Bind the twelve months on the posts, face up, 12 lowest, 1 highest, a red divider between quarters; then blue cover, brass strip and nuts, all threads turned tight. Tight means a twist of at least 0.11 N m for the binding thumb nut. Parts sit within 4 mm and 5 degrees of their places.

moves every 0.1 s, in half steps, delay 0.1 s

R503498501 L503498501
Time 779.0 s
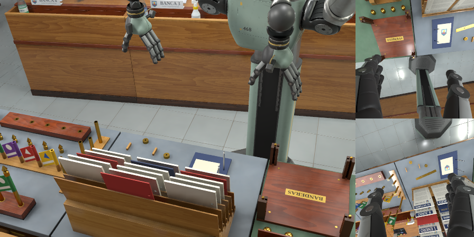C539 R457684571500600501586500449126t500425645i523574647m500574647r477574647e471609646 L567688512500600500414500551126t500576645i523426647m500426647r477426647e637608541

R503494501 L503494501
R503484503e500486496 L501484502e495486498
R502470504e498472496 L502470504e497472497
R501458502e499460494 L502458504e495460498
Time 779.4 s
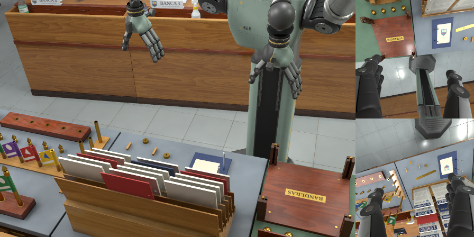C539 R457682571500600501586500449126t500425645i523574647m500574647r477574647e472608646 L567686512500600500414500551126t500576645i523426647m500426647r477426647e637607541

R503448503e505454491 L503450503e494456501
R503444501e506452493 L503446501e494454502
R503450501e503456492 L503450501e494456501
R503456501e501458493 L501454502e496458500
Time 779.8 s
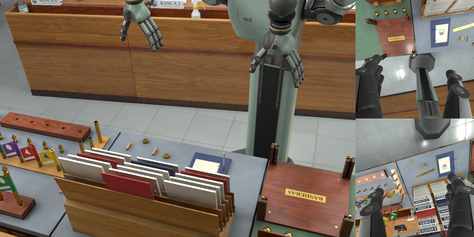C539 R457671571500600501586500450126t500425645i523574647m500574647r477574647e472598646 L567675512500600500414500551126t500576645i523426647m500426647r477426647e637597541

R501460502e499460494 L501460502e495460498
R501456502e499458494 L501458502e495458498
R502454504e499458494 L503456503e495458498
R503458503e500460496 L503456503e497460497
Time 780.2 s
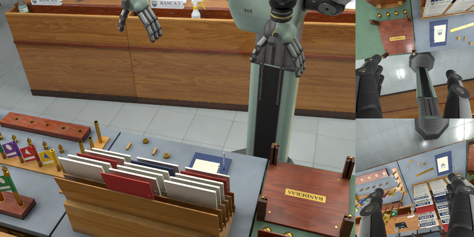C539 R457662571500600501586500450126t500425645i523574647m500574647r477574647e472589645 L567666512500600500414500551126t500576645i523426647m500426647r477426647e637588541

R503458503e499460494 L503458503e495460498
R503458501e499460494 L503460501e495460498
R503466501e498464494 L501466502e496464495
R503478501e496472495 L501476502e497472493
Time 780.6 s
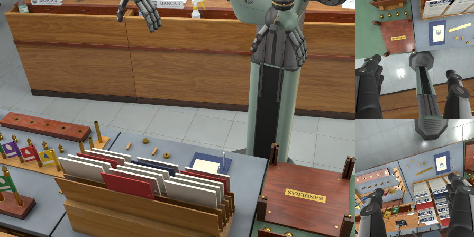C539 R457653571500600501586500449126t500425645i523574647m500574647r477574647e472580646 L567657512500600500414500551126t500576645i523426647m500426647r477426647e637579541

hold
hold
hold
hold
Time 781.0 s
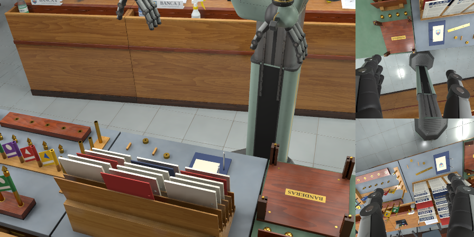C539 R457651571500600501586500449126t500425645i523574647m500574647r477574647e471576646 L567655512500600500414500551126t500576645i523426647m500426647r477426647e637575541

hold
R502496504
hold
R498498505498504501500
R492500508497506499500
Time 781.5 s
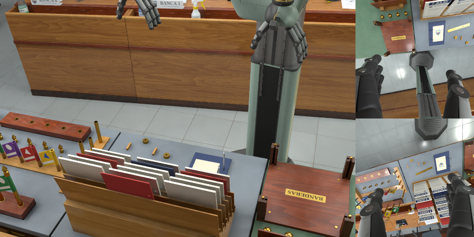C539 R457651571500600501586500449126t500425645i523574647m500574647r477574647e471576646 L567655512500600500414500551126t500576645i523426647m500426647r477426647e637575541

R489500511497508499500
R485502515496512500500
R481502517493516499500e490506522
R478504520492518497500e491506525
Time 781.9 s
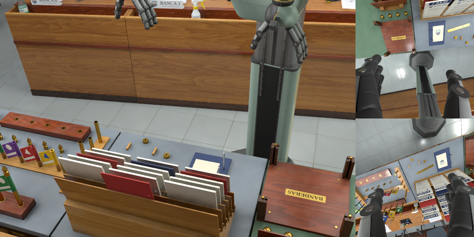C539 R454652573501600498582498443126t500425645i523574647m500574647r477574647e469578649 L567655512500600500414500551126t500576645i523426647m500426647r477426647e637575541

R477506523492520497500e488510529
R473508524491524495500e484514533
R472510525491526495500e481516536
R472514527491528493500e481520541
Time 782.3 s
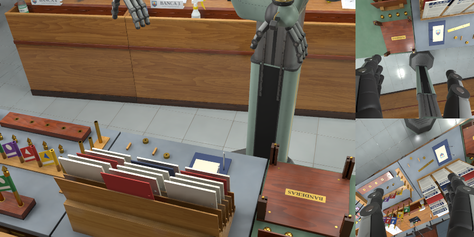C539 R448653577503600491571492430126t500425645i523574647m500574647r477574647e467580657 L567655512500600500414500551126t500576645i523426647m500426647r477426647e637575541

R474518526488530492500e480526545
R474522526487532490500e480530550
R477524527486534488500e478536551
R482528525485536485500e479540552
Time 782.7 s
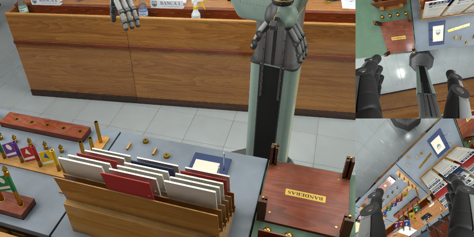C539 R442658583506598482552481417126t500425645i523574647m500574647r477574647e462585668 L567655512500600500414500551126t500576645i523426647m500426647r477426647e637575541

R486534523486536482500e479546552
R493538518485536480500e481552552
R498542512483538477500e481560552
R505542507485538474500e480566550
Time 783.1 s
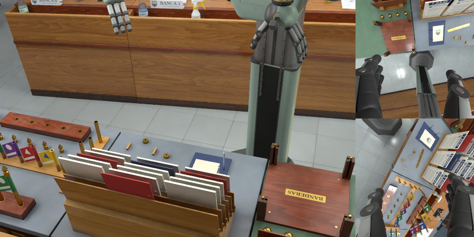C539 R438666587513594468524466409126t500425645i523574647m500574647r477574647e458595681 L567655512500600500414500551126t500576645i523426647m500426647r477426647e637575541

R512544503484536472500e482572549
R515540504483528475500e489572546
R515528509484512483500e495562539
R514520513486498493500e498550531
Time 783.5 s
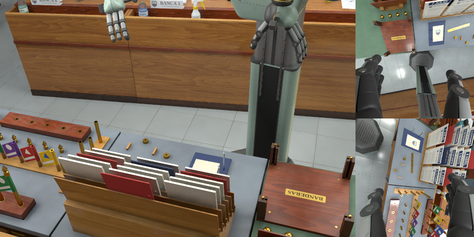C539 R440675588521586453494453412126t500425645i523574647m500574647r477574647e454611692 L566655512500600500414500551126t500576645i523426647m500426647r477426647e637575541

R517518510488492497500e497548523
R525520502488490497500e496550515
R531520496485486496500e496550510
R537520489485484496500e493552505
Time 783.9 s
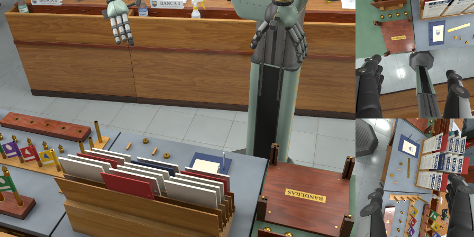C539 R444680588528579445499443418126t500425645i523574647m500574647r477574647e453626699 L567655512500600500414500551126t500576645i523426647m500426647r477426647e637575541

R545518483486482497500e490556498
R550516481485478500500e490554491
R550512481484474503500e492548486
R550508481483470507500e490544481 Le497500499
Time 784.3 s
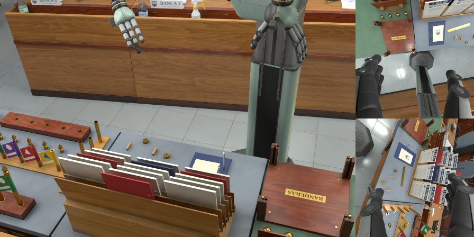C539 R454684584538572442511434426126t500425645i523574647m500574647r477574647e452636697 L566655512500600500414500551126t500576645i523426647m500426647r477426647e637575541

R552504478484468509500e486542473
R554500473483466512500e488538466
R557500471483464512500e485536459
R560498472484464513500e486528458
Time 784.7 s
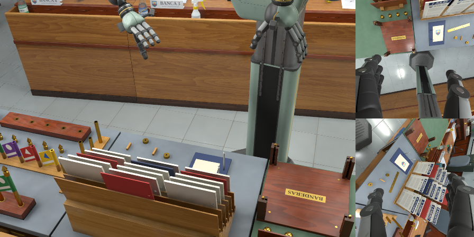C539 R463685579546569443530428437126t500425645i523574647m500574647r477574647e450642693 L567655512500600500414500551126t500576645i523426647m500426647r477426647e637575541

R561494474484464513500e485522454
R561492474483462516500e486514452
R561492476484460518500e487504449
R558492478486462517500e485498445
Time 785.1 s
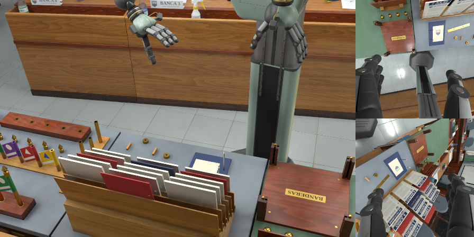C539 R476685573554567449553426458126t500425645i523574647m500574647r477574647e447646684 L567655512500600500414500551126t500576645i523426647m500426647r477426647e637575541

R557490480486462519500e486496443
R556490483485460522500e489488444
R551490487485460522500e490482446
R548492490487462521500e494474450
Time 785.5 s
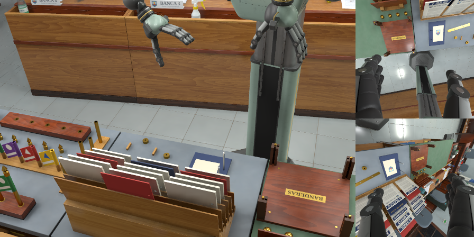C539 R487683568558570459572432485126t500425645i523574647m500574647r477574647e444645673 L567655512500600500414500551126t500576645i523426647m500426647r477426647e637575541

R543492495490464522500e491470449
R536492498491464524500e497464451
R530494498491464524500e497464453
R526494500491466525500e501458456
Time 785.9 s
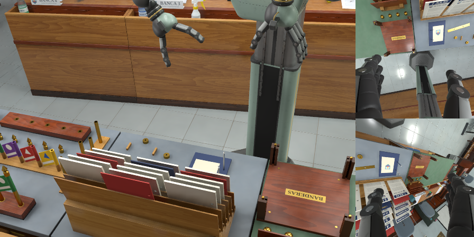C539 R495682567556577469583445512126t500425645i523574647m500574647r477574647e443638663 L567655512500600500414500551126t500576645i523426647m500426647r477426647e637575541

R521496504493468525500e503454462
R515496504493470525500e506452467
R509494507495472524500e506456469
R504494509497472523500e508454473
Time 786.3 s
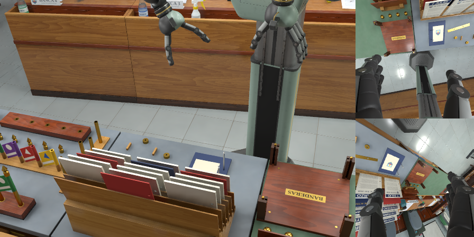C539 R499681567547585476585462535126t500425645i523574647m500574647r477574647e444629656 L567655512500600500414500551126t500576645i523426647m500426647r477426647e637575541

R499494509497474523500e511452476
R497494508497476523500e512454477
R494494511499478522500e514454481
R491494510500480522500e512454486
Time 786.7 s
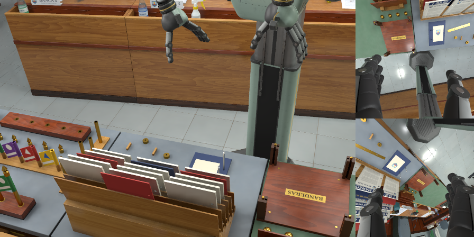C539 R498680569535592483581479554126t500425645i523574647m500574647r477574647e447616651 L567655512500600500414500551126t500576645i523426647m500426647r477426647e637575541

R488492512500482520500e516456487
R487492510500484520500e514460492
R485492511501486517500e514464492
R485492511500486515500e516466491
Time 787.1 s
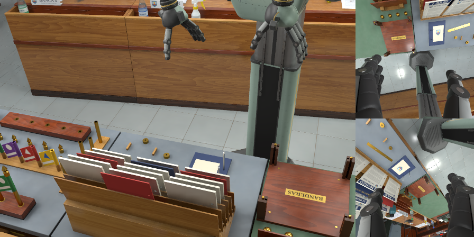C539 R494679571524596487576490564126t500425645i523574647m500574647r477574647e450608650 L567655512500600500414500551126t500576645i523426647m500426647r477426647e637575541

R487490510500488515500e513470495
R487492510502490514500e513472495
R489492509503492512500e513474495
R491492508502492510500e511478495
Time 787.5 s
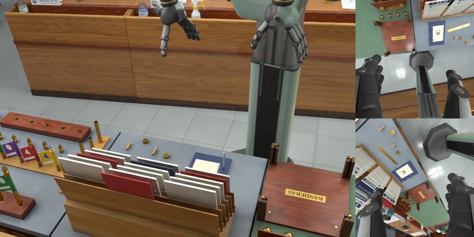C539 R491678573516598489572496569126t500425645i523574647m500574647r477574647e452603649 L567655512500600500414500551126t500576645i523426647m500426647r477426647e637575541

R491492508501494508500e509482496
R492494506501496506500e506486499
R495496504500496504500e506490498
R498496505500498504500
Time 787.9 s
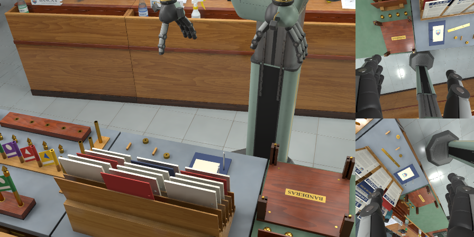C539 R489677574511599490569499573126t500425645i523574647m500574647r477574647e454599650 L567655512500600500414500551126t500576645i523426647m500426647r477426647e637575541

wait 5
R503498503
hold
hold
hold
R503498501 B501496505
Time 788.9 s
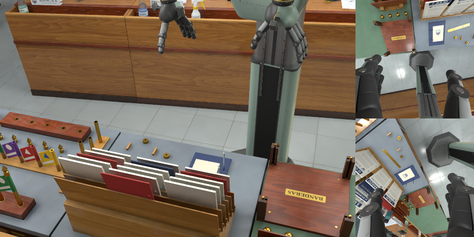C539 R489676575510599490569500573126t500425645i523574647m500574647r477574647e454598650 L567655512500600500414500551126t500576645i523426647m500426647r477426647e637575541

B505488517
B509477532
B513468544
B517460555
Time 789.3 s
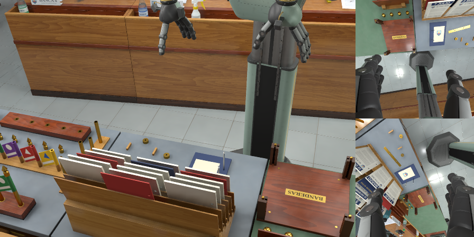C539 R488676570510599491565501576126t500425645i523574647m500574647r477574647e449598644 L570655512499600500411499546126t500576645i523426647m500426647r477426647e637575544

B520454564
B522449570
B523448573
B524448574
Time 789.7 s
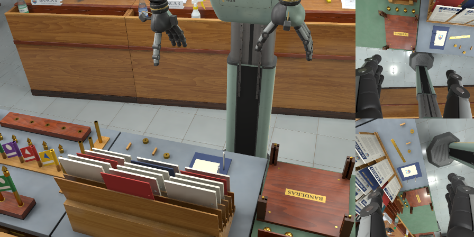C539 R481676552512599493547500588126t500425645i523574647m500574647r477574647e426598612 L572655512500600500404500527126t500576645i523426647m500426647r477426647e633575560

B523450572
B521453567
B518458559
B515465549
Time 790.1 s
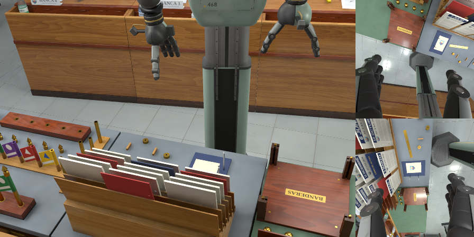C539 R479677535513599496530500595126t500425645i523574647m500574647r477574647e416598588 L577655513500600500400500508126t500576645i523426647m500426647r477426647e628575569

B511474537
B507483524
hold
R507496506
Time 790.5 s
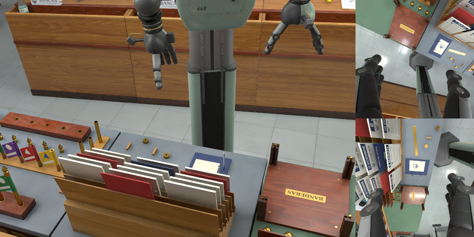C539 R480677524514599498518500598126t500425645i523574647m500574647r477574647e411598568 L579655513500600500400500496126t500576645i523426647m500426647r477426647e624575576

hold
hold
hold
hold
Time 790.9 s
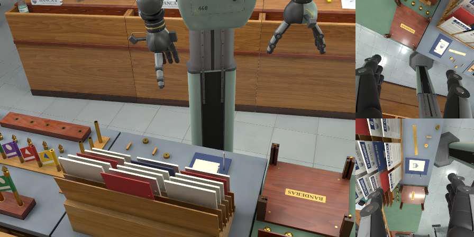C539 R481676525513599497518500598126t500425645i523574647m500574647r477574647e411598569 L581655514500600500400500496126t500576645i523426647m500426647r477426647e624575576

hold
hold
hold
hold
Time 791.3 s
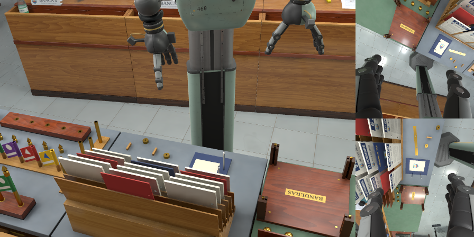C539 R480677524514599497518500598126t500425645i523574647m500574647r477574647e410598569 L579655513500600500400500496126t500576645i523426647m500426647r477426647e624575576

Lt500502499i500498499m500498499r500498499
Lt500509495i500491496m500491496r500491496
Lt500518488i500481489m500481489r500481489
Lt500524483i500478487m500478487r500478487
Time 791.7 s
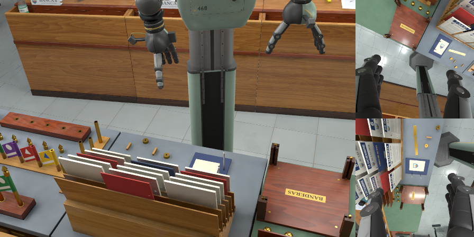C539 R480676524513599497518500598126t500425645i523574647m500574647r477574647e411598569 L580655514500600500400500496126t500579643i523421645m500421645r477421645e624575576

Lt500521483i500480486m500480486r500480486
Li500487490m500487490r500487490
Lt500507493
hold
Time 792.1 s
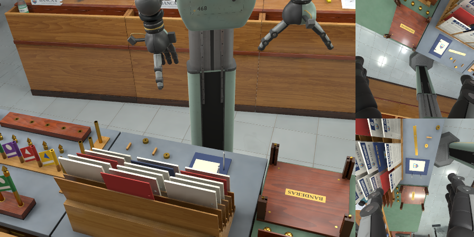C539 R480676524513599497518500598126t500425645i523574647m500574647r477574647e410598569 L580655514500600500400500496126t500601627i523399630m500399630r477399630e624575576

hold
R491502504t500503500i500497500m500497500r500497500 L493504505500494500500
R477508508501502502500t500507500i500493500m500493500r500493500e494496511 L482508510498482501500
R448520516502508506500t500510500i500490500m500490500r500490500e482498525 L458520518496458502500
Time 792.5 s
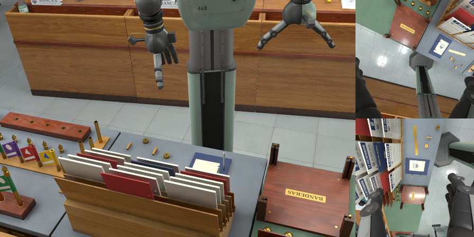C539 R480677524513599497518500598126t500425645i523573647m500573647r477573647e410598569 L579655514500600500400500494126t500602625i523398629m500398629r477398629e624575576

R421532523502512510500t500511500i500490500m500490500r500490500e468514531 L433534526497436503500
R401540529503512512500t500509499i500490499m500490499r500490499e455532537 L418542533497422503500
R393542528503512512500t500507500i500489500m500490500r500490500e456526545 L410544534496414506500
R398540526502512510500t500506500i500489500m500489500r500489500e461522547 L406546534496408506500
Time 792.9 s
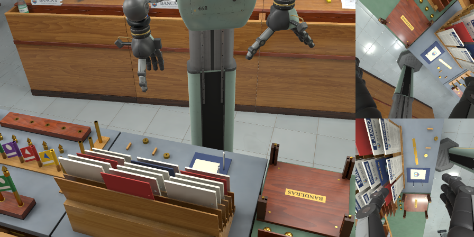C539 R464683529507600499525500597106t500437645i523560647m500560647r477560647e403601577 L567662518499600497411498454126t500602625i523398629m500398629r477398629e623579570

R416534523502512510500t500506500i500489500m500489500r500489500e469524535 L408546535497406508500
R446522516501508508500t500507500i500489500m500489500r500489500 L408548535498406510500
R478508509t500508499i500489500m500489500r500489500 L410548534498408512500
R495500504t500508499i500488500m500489500r500489500 L412548533498408512500
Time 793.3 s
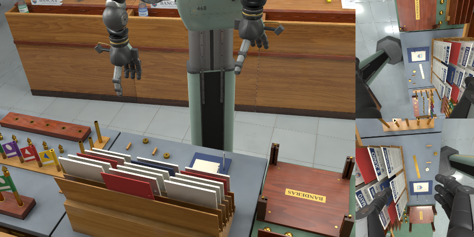C539 R446691533501600500533500594087t500444646i523547647m500548647r477548647e395607585 L545672525497600493461492408126t500603625i523398629m500398629r477398629e615585560

Rt500509500i500488500m500488500r500488500 L411548536499406513500e429530456
Rt500510500i500488500m500488500r500488500 L407548537499406513500e423530461
Rt500510500i500488500m500488500r500488500 L407546537499406513500e417536464
Rt500510500i500488500m500488500r500488500 L410546534500408515500e416540466
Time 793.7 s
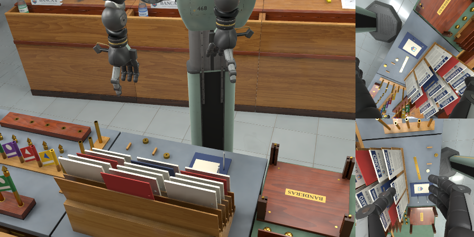C539 R445691533500600500533500594065t500452645i523534647m500534647r477534647e395607586 L525683532494599489529491405126t500603625i523398629m500398629r477398629e600591551

R503498503t500510500i500488500m500488500r500488500 L414544532503414516500e419540474
Rt500511500i500494500m500494500r500494500 L435534526502432514500
Rt500512500i500495500m500495500r500495500 L460522519499456509500
Rt500512500i500498500 L483510512500476504500
